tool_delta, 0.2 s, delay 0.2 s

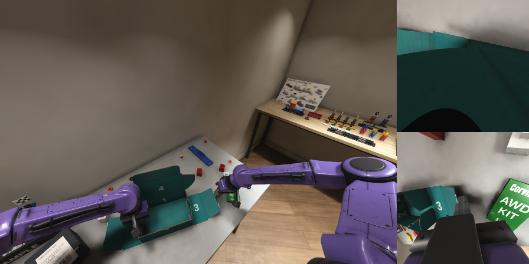R 91 656 365, -47 88 10, 86 43 26, 0. L -247 656 238, 0 100 0, 95 0 30, 7. Base. Camera 683, 0 58 81, 100 0 0

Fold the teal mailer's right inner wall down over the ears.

R501471500526500506500 L500499503500500500493 B500500500
